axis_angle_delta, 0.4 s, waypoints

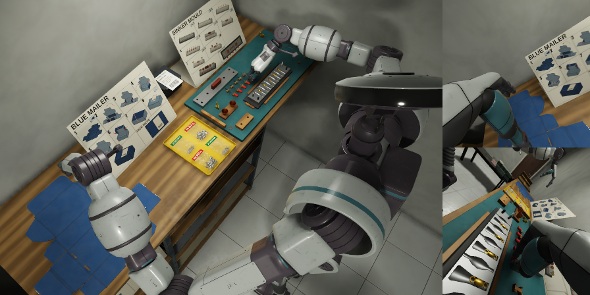R 562 -526 43, 30 3 -95, 20 98 9, 0, tips 21 45 153, 24 71 155, 9 54 81. L 728 371 264, 0 0 -100, -100 0 0, 119, tips 21 13 152, 30 -130 154, 6 -130 154. Base. Camera 91 633 1342, 26 -47 -84, -86 -52 3

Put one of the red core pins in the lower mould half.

right position: -2.0 -1.2 3.2; thumb: 0.1 1.3 -0.4; index: 0.2 -1.3 -0.4; middle: 0.0 0.1 -0.2
left position: 0.0 0.0 0.0
base: 0.0 0.0 0.0
